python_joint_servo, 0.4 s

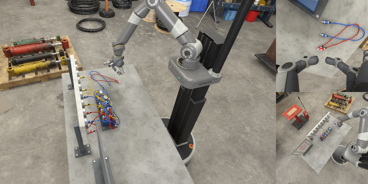R joints 56 48 22 109 -65 34 66, 460 -359 986, 0 -18 -98, 41 -90 16, 18, tips 0 -22 158, 30 125 156, 0 19 160, -30 124 157. Torso joints 969. Base. Camera 836 868 1989, -32 -65 -69, -93 37 8
arm.servo_j([0.984, 0.842, 0.392, 1.908, -1.134, 0.598, 1.157])
arm.gripper.move(0.018)
arm.move_thumb(0.000, -0.022, 0.158)
arm.move_index(0.030, 0.125, 0.156)
arm.move_middle(0.000, 0.019, 0.160)
arm.move_ring(-0.030, 0.124, 0.157)
torso.move(0.969)
base.move(0.000, 0.000, 0.000)

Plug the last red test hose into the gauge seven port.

arm.servo_j([1.017, 0.894, 0.412, 1.830, -1.177, 0.727, 0.675])
arm.move_middle(0.000, 0.020, 0.160)
